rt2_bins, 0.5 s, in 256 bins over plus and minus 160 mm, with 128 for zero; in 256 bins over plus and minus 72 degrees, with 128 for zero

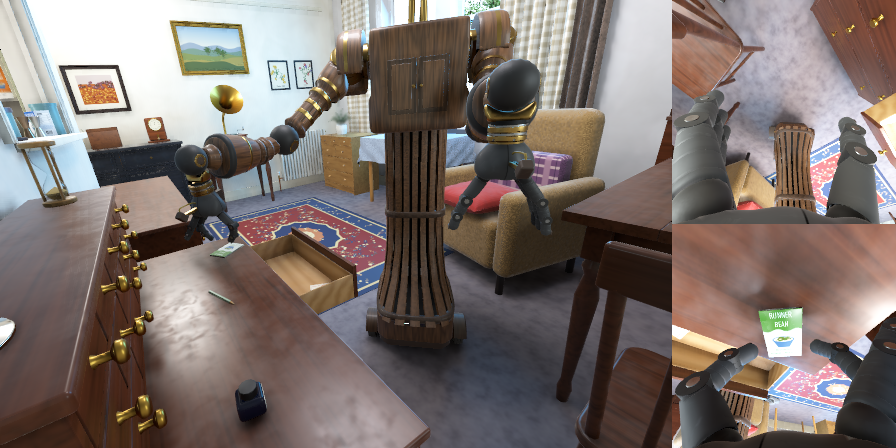R 560 -550 778, -14 3 -99, -18 -98 0, 57, tips 0 -38 135, 23 102 129, 0 37 137, -23 102 129. L 687 132 880, 0 0 -100, 0 -100 0, 126, tips 0 76 145, 23 -74 147, 0 -74 147, -23 -74 147. Camera 1273 -31 1106, -91 -23 -36, -21 97 -8

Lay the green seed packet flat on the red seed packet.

0 126 129 104 128 128 128 139 128 128 128 128 128 128 128 128 128 128 128 128 128 128 128 128 128 128 0 128 128 128 128 128 128 128 128 128 128 128 128
